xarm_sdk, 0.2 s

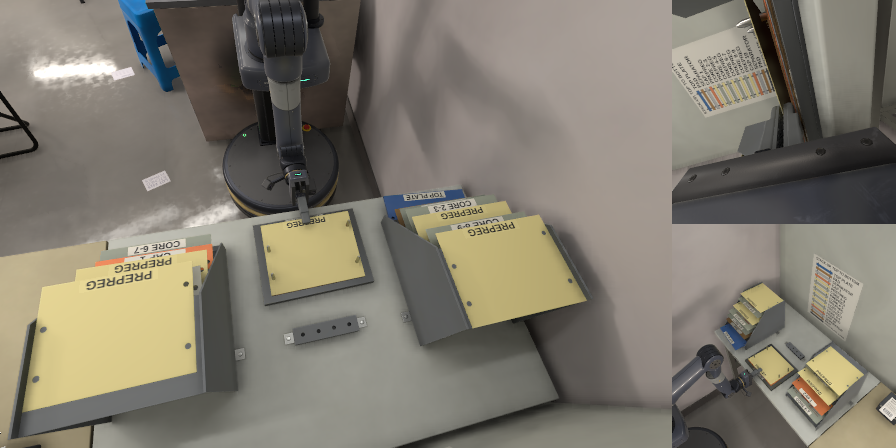R 655 2 35, 100 1 -8, -8 -1 -100, 4. Base. Camera 1041 -71 798, -42 17 -89, 22 97 8
arm.set_servo_cartesian([655.4, 1.6, 35.1, -94.3, -0.4, -89.1])
arm.set_gripper_position(31)
base.move(0.0, 0.0, 0.0)

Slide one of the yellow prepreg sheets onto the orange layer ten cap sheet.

arm.set_servo_cartesian([641.5, 1.1, 35.1, -94.3, -0.4, -89.2])
arm.set_gripper_position(54)
